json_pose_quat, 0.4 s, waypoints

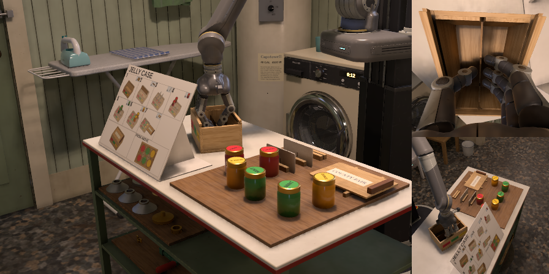R 602 2 72, -1 1 -100, 99 -14 -1, 11, tips 0 -18 175, 30 16 178, 0 16 177, -30 16 178. Base. Camera 1110 1615 610, -27 -91 -33, -95 29 -4
{"arm": {"position": [0.602, 0.002, 0.072], "rotation": [0.004, -0.756, -0.655, 0.000], "gripper": 0.011, "thumb": [0.000, -0.018, 0.175], "index": [0.030, 0.016, 0.178], "middle": [0.000, 0.016, 0.177], "ring": [-0.030, 0.016, 0.178]}, "base": [0.000, 0.000, 0.000]}

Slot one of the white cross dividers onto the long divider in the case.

{"arm": {"position": [0.601, 0.006, 0.137], "gripper": 0.013, "index": [0.030, 0.017, 0.178], "ring": [-0.030, 0.017, 0.178]}}
